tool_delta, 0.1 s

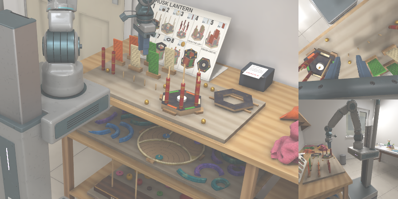R 16 815 1832, 0 100 0, -41 0 91, 36. Base. Camera 1027, 2 50 87, 100 -5 0

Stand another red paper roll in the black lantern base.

R514550510500500500500 B500500500
